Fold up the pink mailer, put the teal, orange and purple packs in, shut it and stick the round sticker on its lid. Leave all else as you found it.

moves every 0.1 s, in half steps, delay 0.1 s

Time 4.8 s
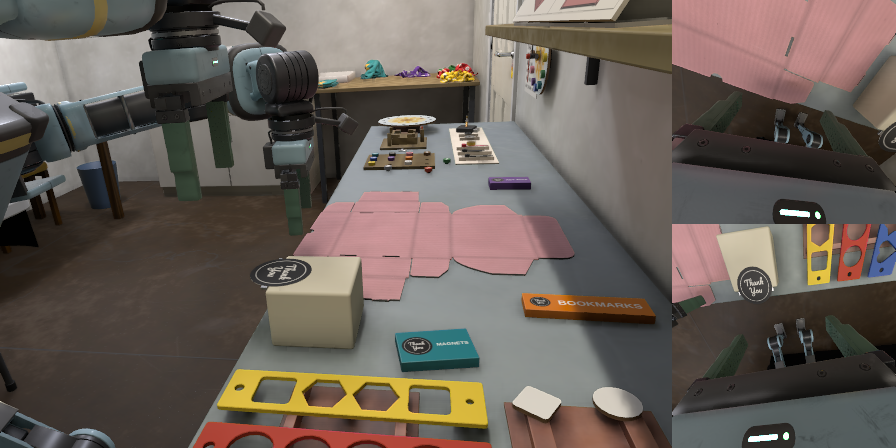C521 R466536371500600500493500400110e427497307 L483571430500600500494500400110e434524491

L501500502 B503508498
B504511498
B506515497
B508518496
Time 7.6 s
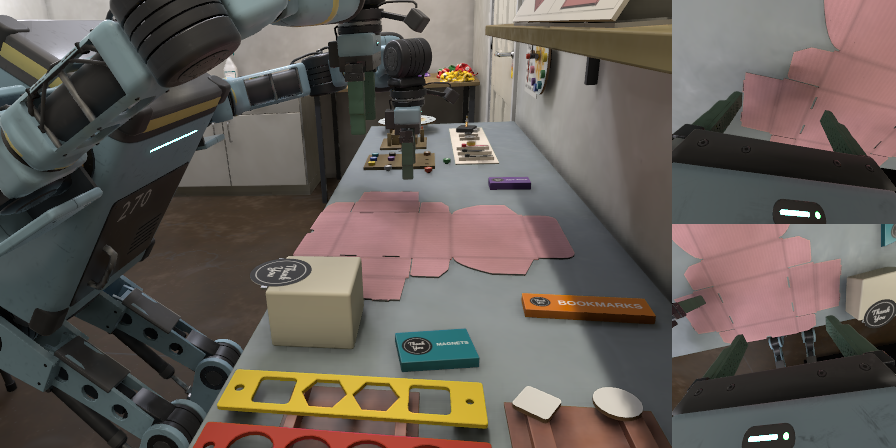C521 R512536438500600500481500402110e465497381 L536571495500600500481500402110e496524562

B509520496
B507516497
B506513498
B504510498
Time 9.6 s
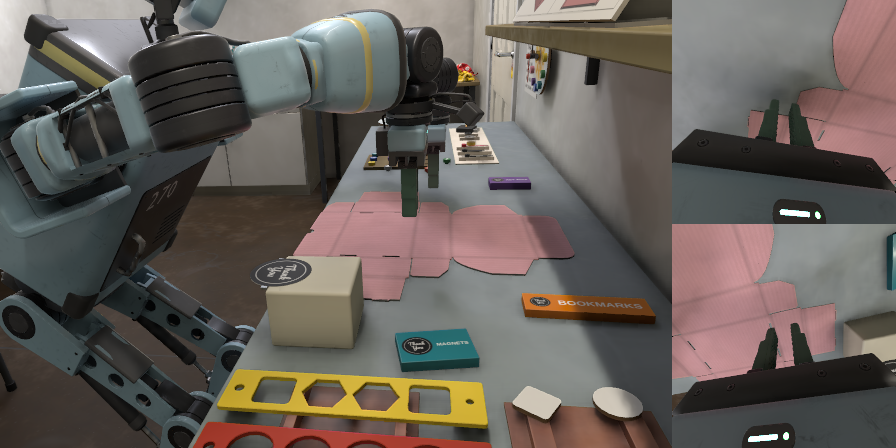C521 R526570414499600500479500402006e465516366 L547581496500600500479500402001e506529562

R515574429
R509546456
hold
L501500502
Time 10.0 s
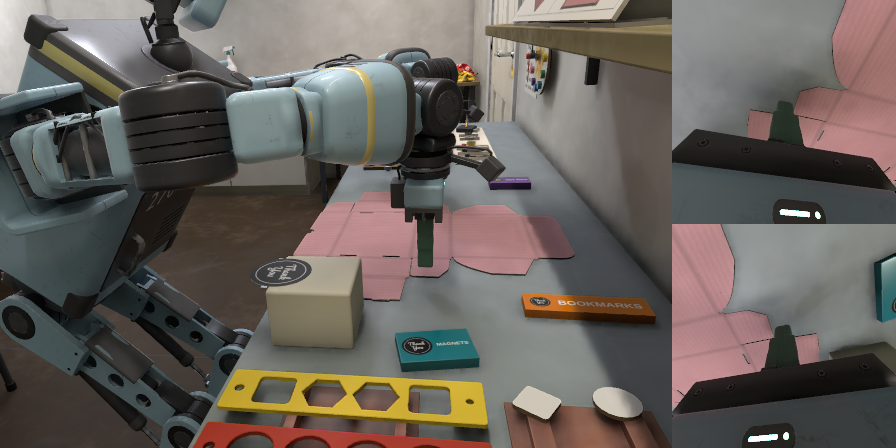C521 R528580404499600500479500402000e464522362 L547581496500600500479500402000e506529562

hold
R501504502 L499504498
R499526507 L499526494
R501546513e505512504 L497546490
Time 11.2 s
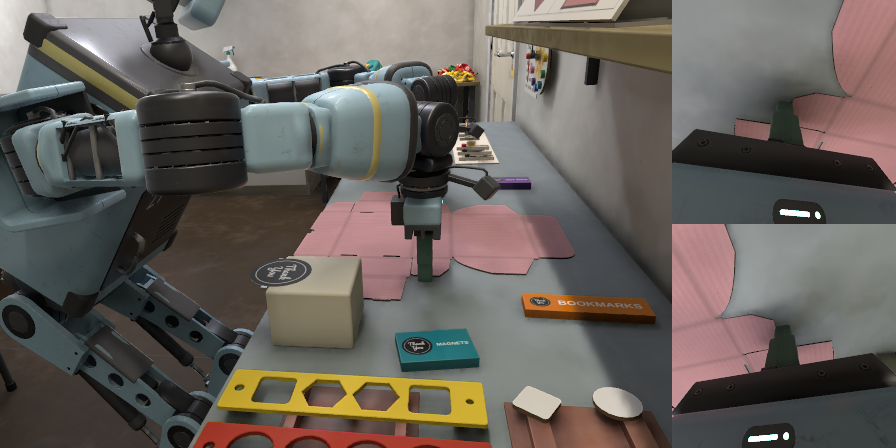C521 R528587408500600498479498402000e466523364 L546587493500600501480501402000e507532560

R503456521 L494456478e502474487
R503464521504500500500 L494462478
R501482502511500499500 L500484500492502502500
R495506480514500497500 L504506523486502503500
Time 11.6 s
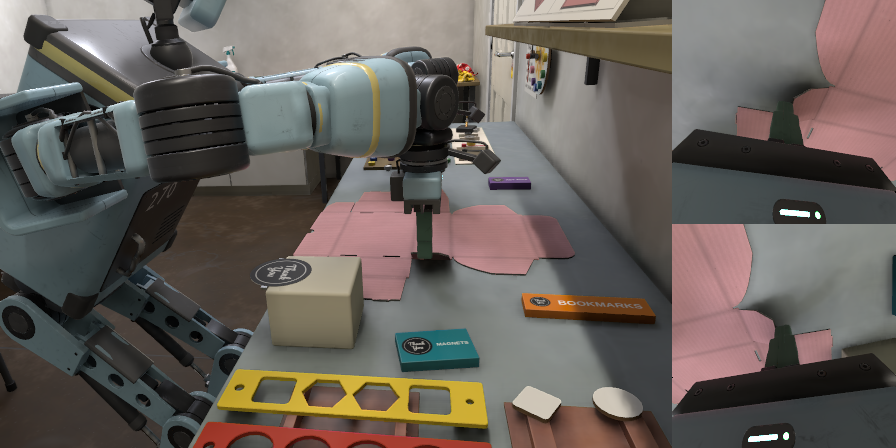C521 R529579411500600500479500402000e466521366 L546580490500600500479500402000e507528558

R494536473519500496500 L506536527481500504500
R498554488522500494500 L502554512477500504500
R504540507525500495500e483528478 L499540494475500505500
R506508522527500494500 L497510479473500506500
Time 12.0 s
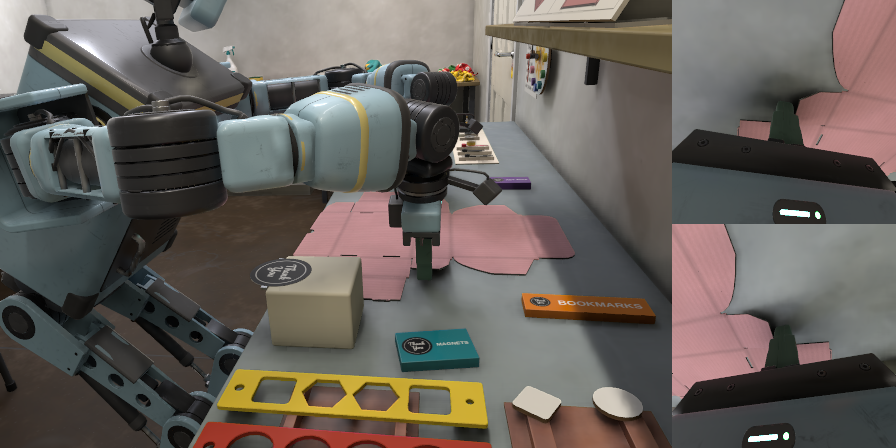C521 R528588407503599517479517404000e461528358 L546588494497599483480483404000e505536568

R506486527530498492500 L494490473470500508500
R504476523535498492500 L495478475465500508500
R506472531539500492500 L493472467461502508500
R507476537537500493500 L492474461463500507500e493516516
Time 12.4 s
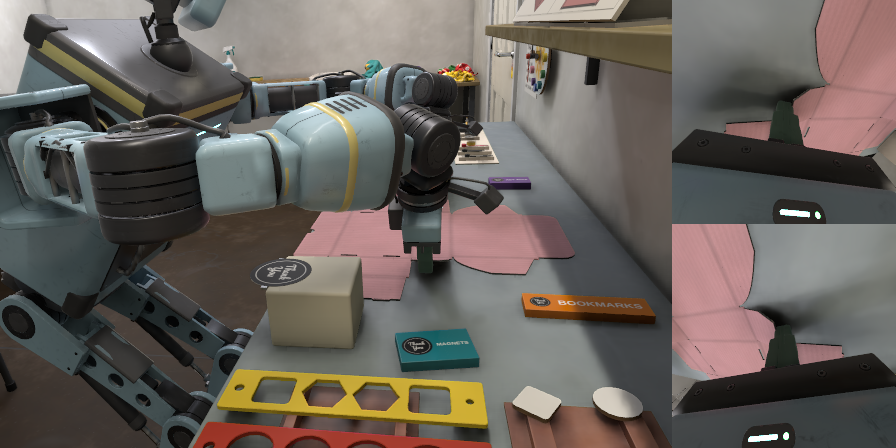C521 R529583412509591540481541411000e456532353 L545584489491591460481459411000e502540572

R508482539527498494500 L491482459473500506500e498510504
R509482541514500497500 L491482459484500504500e502506492
R512488553496500500500 L488488447503500498500e517492461
R513500564480500505500 L488498438522500494500e525474435
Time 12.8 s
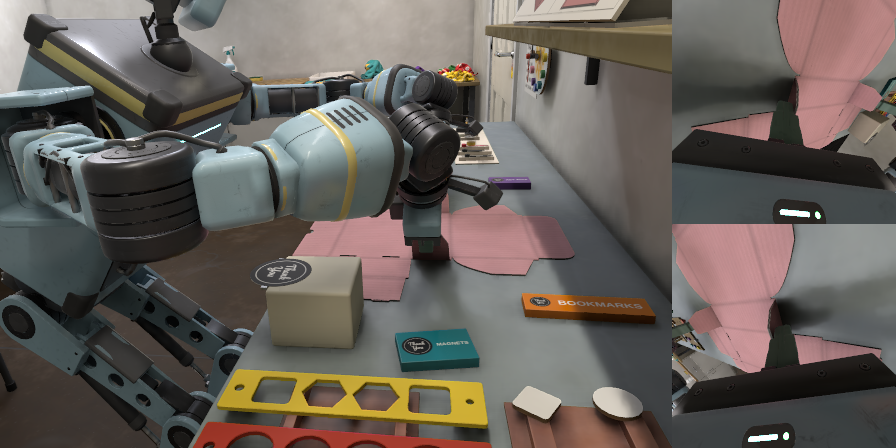C521 R531580422511586550482551416000e459533355 L543580480489586450482449416000e504541569

R515514563472500507500 L487514436528500493500e526472423
R512528553472500507500 L490530446528500493500
R510532538475500505500 L493534463527500494500
R504528519477500504500 L496526481523498496500
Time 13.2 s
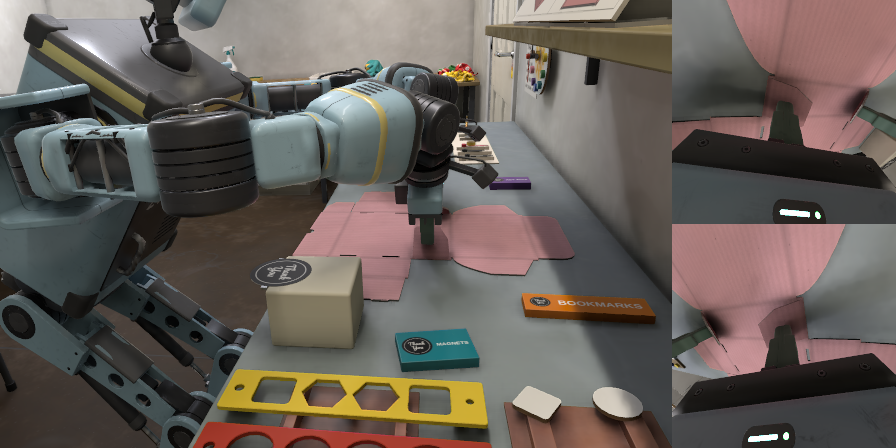C521 R533584433507594533481534408000e468529366 L541584469493594467480466408000e508537557

R498492492477500504500 L501490506522498494500
R492458470477500504500 L506460531522500494500
R486460443475502505500 L512458558525500495500
R477480428476500507500 L508478576525500495500e494468526
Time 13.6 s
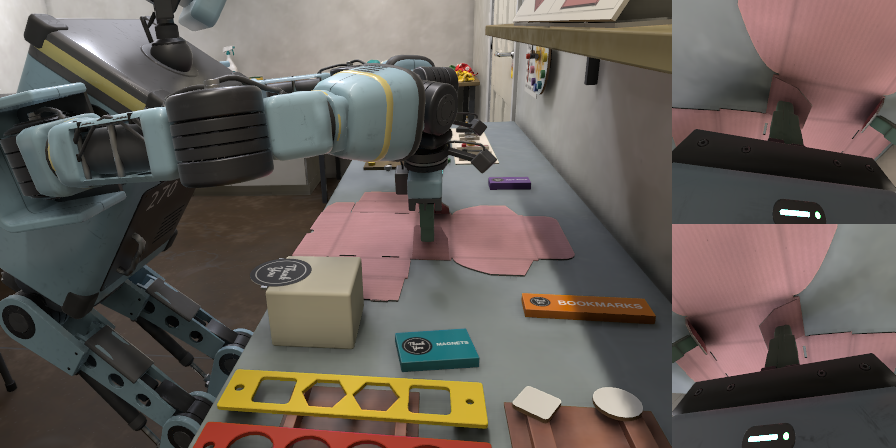C521 R532580427504599513479514403000e470522371 L542580474497599487480486403000e509530551

R447498438481500506500e468476463 L476498580519500496500e490480552
R414508457486500503500e454478448 L438508574512500498500e482490574
R393510478491500500500 L413510565508500498500
R388510490 L404510554504500500500
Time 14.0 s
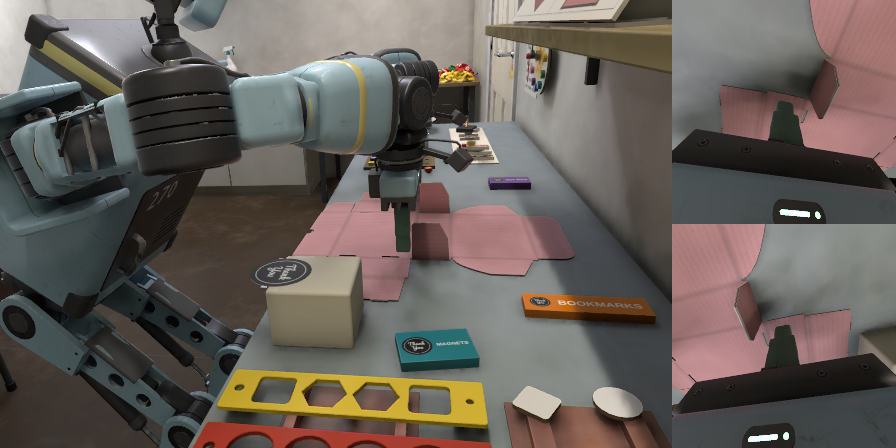C521 R516580417501600502479502402000e461518361 L531581490500600497479497402000e505527565

R389512494498500501500 L402512551503500501500
R389512494498500504500e450496457 L401512552503500501500
R387512495e452496463 L398510551503500501500
R395510497498500501500e452498463 L405510547503500501500
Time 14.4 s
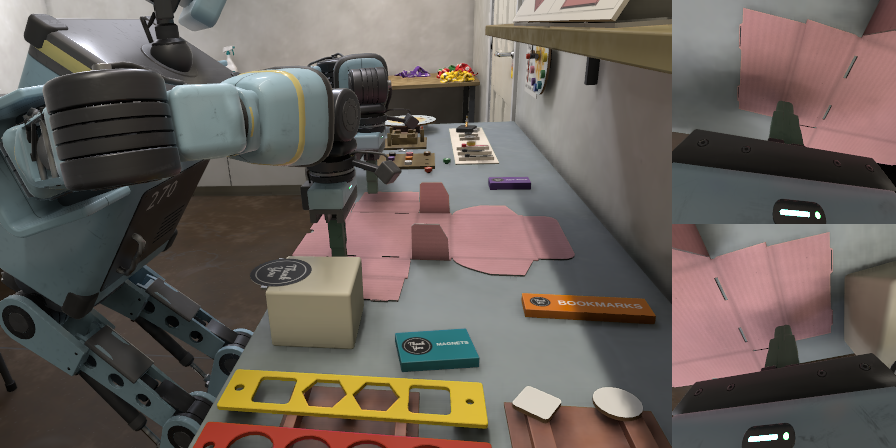C521 R492583415501600500479500402000e450517350 L510583501500600499479499402000e499529579

R435508498 L442506528
R477502499 L480502509
hold
hold
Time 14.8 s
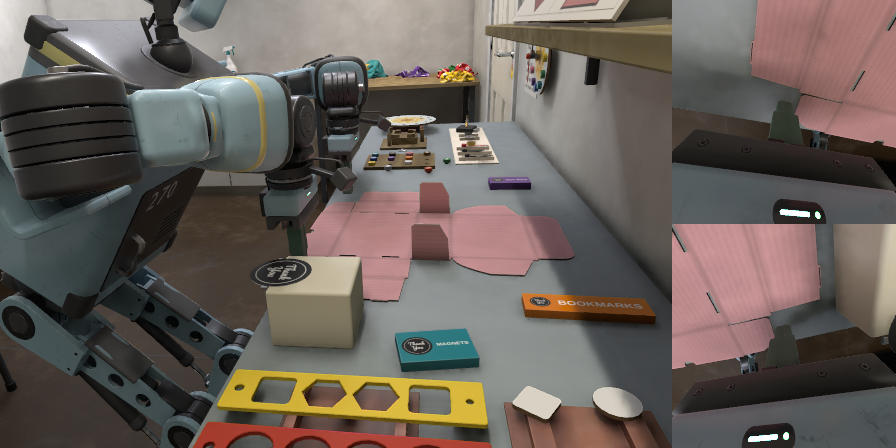C521 R483584415501600500479500402000e446518348 L502584505500600500480500402000e497529583

hold
hold
R502512503 L501514493500502500500
R501524506501502502500 L500526488e507504492
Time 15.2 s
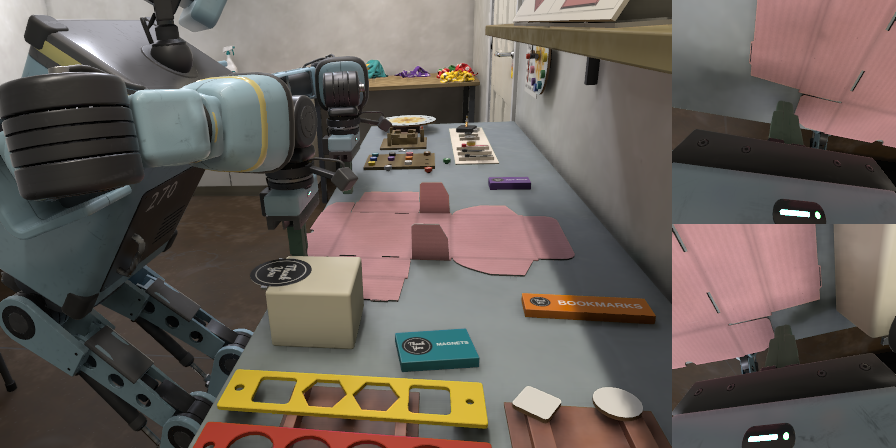C521 R483585415500600500479500402000e447518348 L502585505500600500479500402000e497530582

R500526504 L500526491
R500522504 L499520494
R501512511 L497512490
R503506514 L496508484
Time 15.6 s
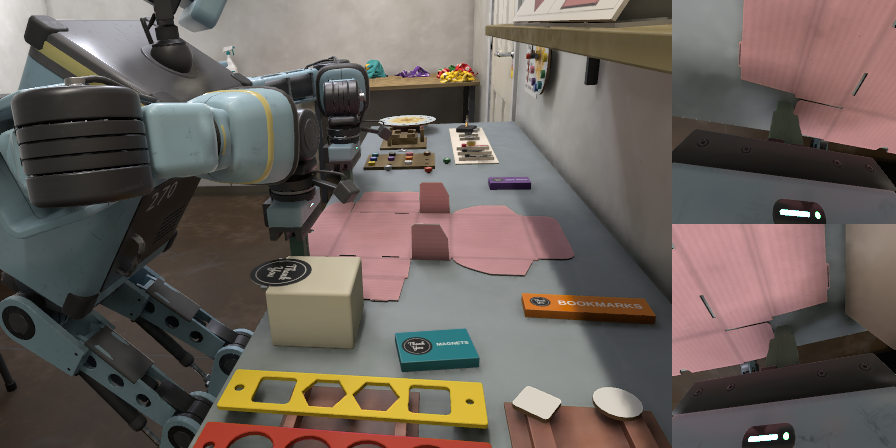C521 R483588416500600500478500402000e449520349 L502588503501600501479501402000e498530581

R503502514 L496504481
R502494512 L498496488
R502478512 L498480488
R504462516502500496500 L497464483
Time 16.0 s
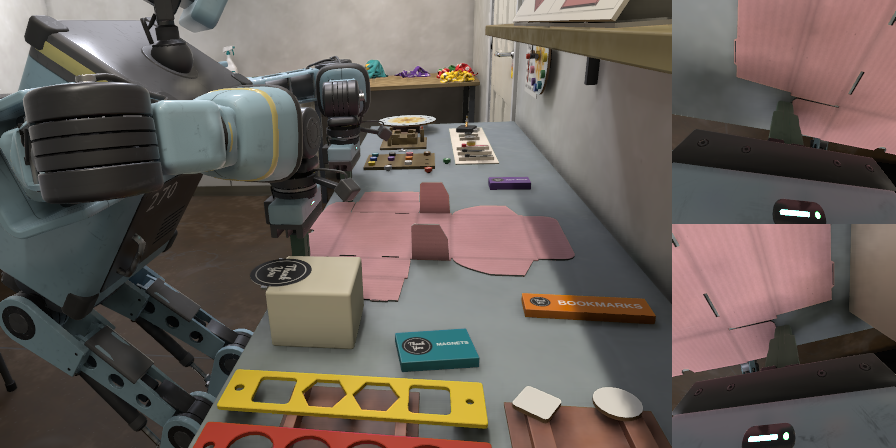C521 R483586417499600499478498402000e450519350 L502587502500600502479502402000e499529579

R506456522500500488500 L493460476
R506464522500500479500 L494466478
R501482502503498473500e472486484 L499484498490502503500
R496506477509500472500 L505508520484500504500
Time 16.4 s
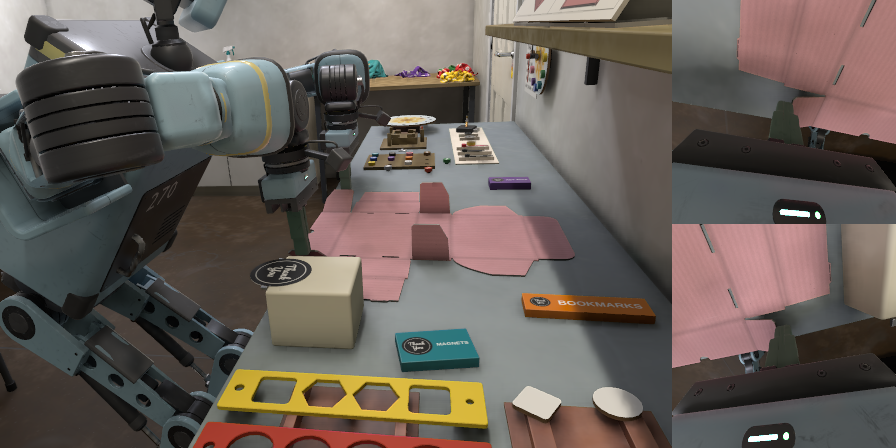C521 R484579419512599498479500402000e448514350 L501580500499600499478499402000e499526578

R495536475514502472500 L505538525481500504500
R496554489516502472500 L502556512477500504500
R502536508521502481500 L501538493475500505500
R506506522526500490500 L497508479473500506500
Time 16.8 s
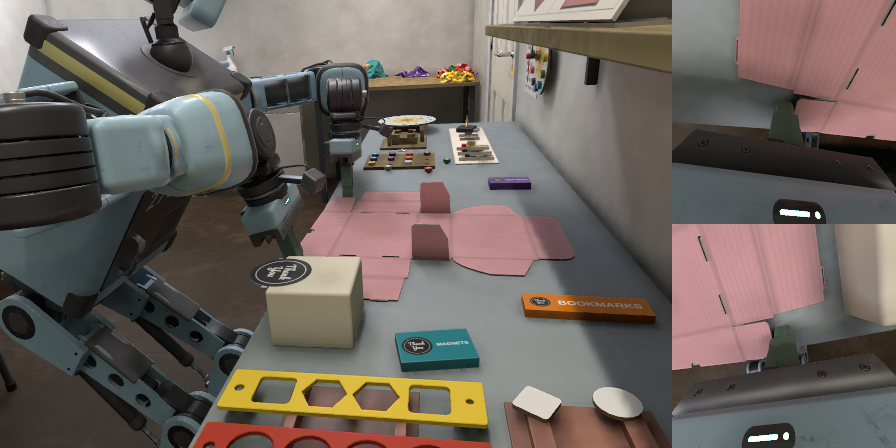C521 R483587417530595510479517404000e437523341 L502588503496599483479483404000e493534589

R505488525532500491500 L494492473470500508500
R505476525536500491500 L493480472464500509500
R506474531536498491500 L490474466461500508500e474508531
R507476537536498491500e471510489 L489476460463500507500e481508523
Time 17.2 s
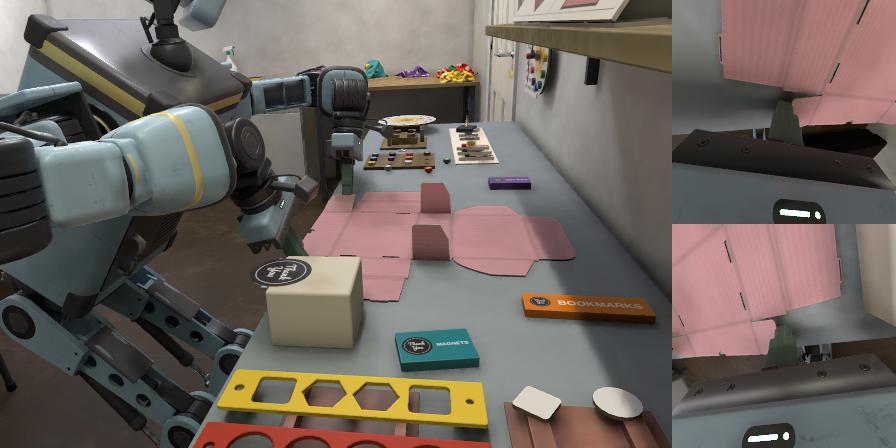C521 R484583421535588532480541411000e427528336 L501584498491591460480459411000e487536596

R511482540528500493500 L492482458471500505500e495508503
R511482540517500497500 L492482458483500503500
R513490552497500502500 L488488447504500500500
R515498563478500506500 L487498436522500494500
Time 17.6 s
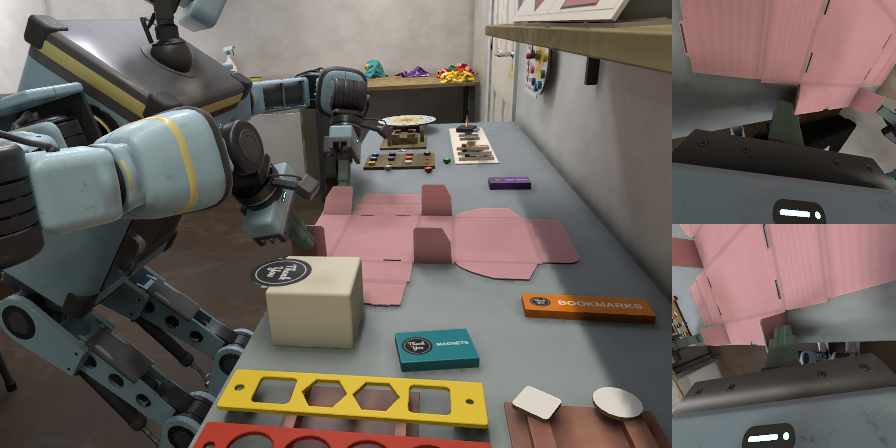C521 R486580431537583542481551416000e433527339 L498580488489586451481449416000e491537592

R515514563473496513500 L491514439528500493500
R513528555476494518500e606472573 L491528448527500494500
R507536537478494522500e581478567 L491536464527498494500
R504530519481494523500 L496528481524498493500
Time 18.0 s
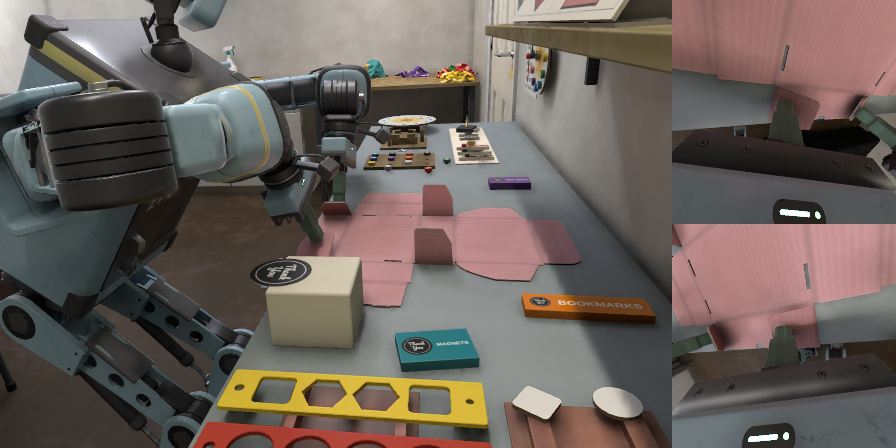C521 R489585442525593526480531407000e456520354 L496585477493595469480469407000e503534572

R499494494483496523500 L501492506522500494500
R492464470483496523500 L505458529520502495500
R488462442481496523500 L514458557522500494500e491454512
R488478426478498522500 L510478575525500495500
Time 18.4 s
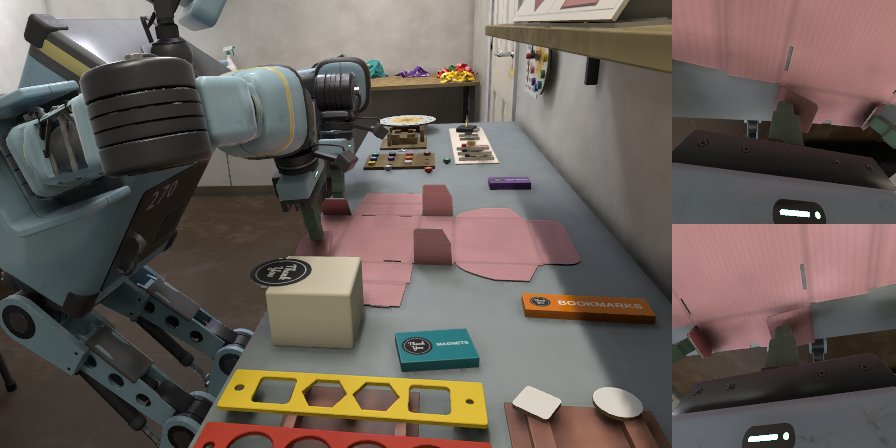C521 R488580436508599513479514403000e457515357 L498580483497599486479486403000e504526568

R518498430481498515500 L475498569523500496500
R554506444485500506540e503496505 L439506551517500497500
R579510469487500498540 L429510504510500497500
R591510490490500490540 L436508465506500499500
